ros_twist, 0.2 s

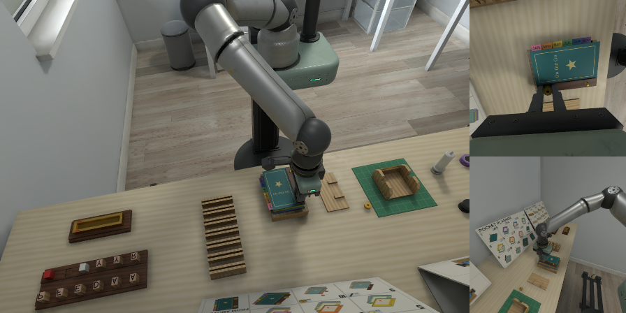R 567 -66 72, 0 1 -100, -100 3 0, 17. Base. Camera 918 -245 717, -62 3 -78, 15 99 -8

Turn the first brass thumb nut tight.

twist: {linear: {x: 0.002, y: 0.001, z: -0.001}, angular: {x: -0.02, y: 0.00, z: -2.09}}
gripper: {position: 0.000}
cmd_vel: {linear: {x: 0.000, y: 0.000}, angular: {z: 0.00}}
